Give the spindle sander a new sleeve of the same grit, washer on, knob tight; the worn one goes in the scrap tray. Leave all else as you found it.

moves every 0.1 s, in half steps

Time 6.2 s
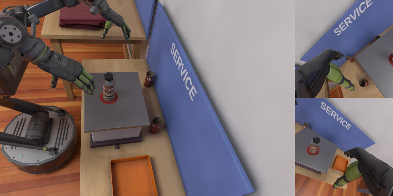C551 R458617349501600500599499511096t515488623i521606624m504606625r487607622l472604602e395613297 L482634445500600499401500489096t515512623i521394624m504394625r487393622l472396602e417619501

R497498503 L497498503
B502495500
B506484500
B511470500
L504500489 B515459500
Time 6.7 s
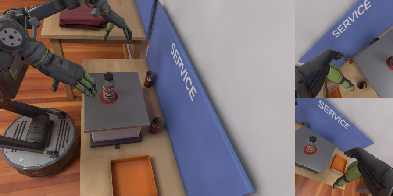C551 R461617342501600499599499511096t515488623i521606624m504606625r487607622l472604602e398613290 L486634439500600499401500489096t515512623i521394624m504394625r487393622l472396602e420619494

B517454500
B516458500
B512469500
L492496514 B506484500
hold
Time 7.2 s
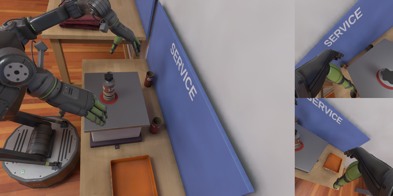C551 R470618323500600501599500511096t515488623i521606624m504606625r487607622l472604602e407613272 L495634420500600500401500489096t515512623i521394624m504394625r487393622l472396602e429619476

hold
hold
hold
hold
hold
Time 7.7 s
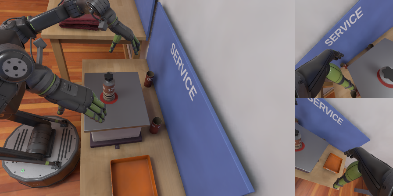C551 R470618324500600500599499511096t515488623i521606624m504606625r487607622l472604602e407613273 L494634421500600500401500489096t515512623i521394624m504394625r487393622l472396602e429619476

R497496503
hold
hold
L496498499t500499500i500501500m500501500r500501500l500501500
L492504486500506500500t500496501i500505501m500505500r500505500l500503502
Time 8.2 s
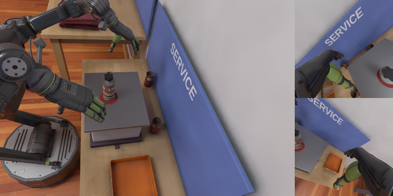C551 R470617325501600500599499511096t515488623i521606624m504606625r487607622l472604602e407613272 L494634421500600499401500489096t515512623i521395624m504394625r487393622l472396602e430619476

L485508473500514500500t500495501i500507501r500505500
L481510465500524500500t500492501i500507501m500505500r500505500
L480510462500532500500i500504500m500505500r500505500l500503501
L480512464500534500500t500498500i500501500m500501500l500504502
L480510464500534500500t500494501i500503500m500502500r500503500
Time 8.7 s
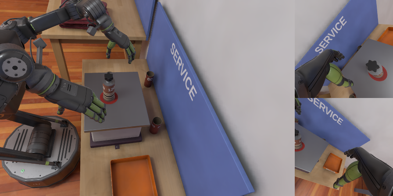C551 R470617324501600500599499511096t515488623i521606624m504606625r487607622l472604602e407613272 L490637412500600500401500513085t515503624i521403625m504401625r488402622l472401605e431621476

L481510465500534500500t499500500i500501500m500502500
L481510465498536499500i500499500
L480510464498536499500t500502499i500499500
L480512464500534500500
L480512462500534500500
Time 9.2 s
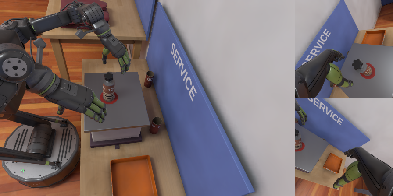C551 R470617324501600500599499511096t515488623i521606624m504606625r487607622l472604602e407613272 L485641400500600500412500548084t515502624i521404626m504403625r488403622l472402606e433625474

L480512462500532500500
L481514465499528502500
L483516472499522502500
L491522486500512500500
L495526496
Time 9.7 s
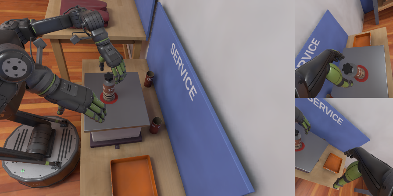C551 R470617324501600500599499511096t515488623i521606624m504606625r487607622l472604602e407613272 L481647392500600501424499565084t515502624i521404626m504403625r488403622l472402606e435629472

L497516501
L499504504498500499500
hold
hold
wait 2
L497496503
